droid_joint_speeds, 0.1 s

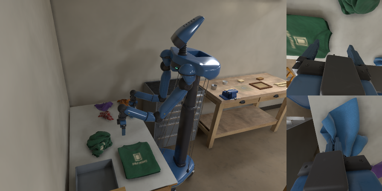R joints 23 -4 105 0 -101 -129, 384 -342 39, 0 0 -100, 96 28 0, 9. L joints -7 27 88 0 -115 7, 579 154 176, 0 0 -100, 0 -100 0, 94. Torso joints 758. Base. Camera 752 1410 1206, -23 -85 -48, -97 25 3

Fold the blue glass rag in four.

[0.01, -0.01, 0.00, 0.01, -0.01, -0.01, 0.94, 0.00, 0.00, 0.00, 0.00, 0.00, 0.00, 0.00, 0.000, 0.000, 0.000, 0.00]
